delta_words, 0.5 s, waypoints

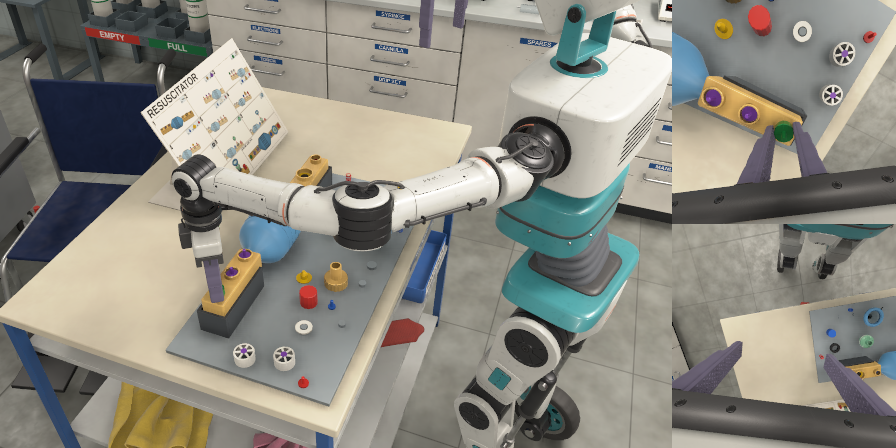R 235 601 1405, 0 100 0, -64 0 -77, 128. L -237 876 867, 0 100 0, 23 0 -97, 29. Base. Camera 984, -1 64 77, 100 1 0

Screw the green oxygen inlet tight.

R right 0 L away 1 ccw 61 open 15 B500500500
